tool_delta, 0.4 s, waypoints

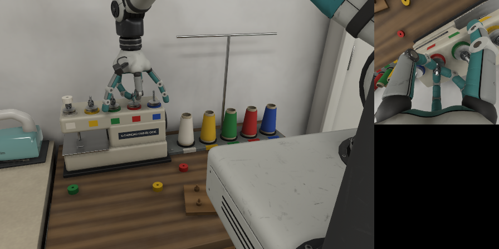R -148 324 825, 0 100 0, -43 0 90, 12, tips 0 -14 132, 89 -29 145, 9 12 132, -8 11 132, -88 -29 145. Base. Camera 524, 1 44 90, 100 -2 0

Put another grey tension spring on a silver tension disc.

R500500507500500498502t500499500i500500500m500501500r499500500l500500500 B500500500
